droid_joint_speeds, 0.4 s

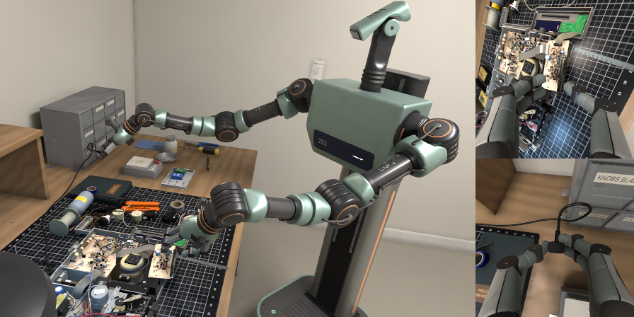R joints 40 41 57 -160 60 -76, 668 -672 92, 56 -40 -73, -56 -83 3, 13, tips 0 -14 143, 12 13 144, -12 19 146. L joints 54 -15 52 -160 88 161, 693 -27 102, 19 -53 -83, -80 41 -45, 28, tips 0 23 145, 12 -22 146, -12 -22 146. Torso joints 645. Camera 1020 545 668, -59 -69 -42, -79 61 10

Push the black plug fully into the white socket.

[-0.42, 0.28, 0.70, 0.21, 0.60, 0.25, 1.00, 0.000, 0.000, 0.000, 0.000, 0.000, 0.000, 0.000, 0.000, 0.000, 0.00, 0.00, 0.00, 0.00, 0.00, 0.00, 0.78, 0.000, 0.000, 0.000, 0.000, 0.000, 0.000, 0.000, 0.000, 0.000, 0.000]
